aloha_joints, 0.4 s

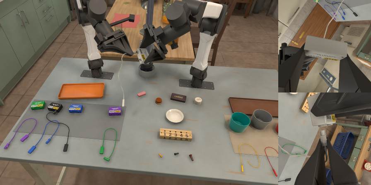R joints 31 -2 72 65 72 73, 326 -30 344, 42 62 -67, 38 55 75, 9. L joints 32 -1 73 58 54 1, 311 22 329, 20 -83 -52, 80 45 -40, 59. Camera 975 104 755, -72 -11 -69, -15 99 0
[0.562, -0.022, 1.282, 1.018, 0.935, 0.016, 0.79, 0.543, -0.042, 1.253, 1.137, 1.253, 1.282, 0.11]

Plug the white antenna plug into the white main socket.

[0.561, -0.022, 1.282, 1.018, 0.935, 0.016, 0.66, 0.543, -0.041, 1.253, 1.137, 1.253, 1.282, 0.00]
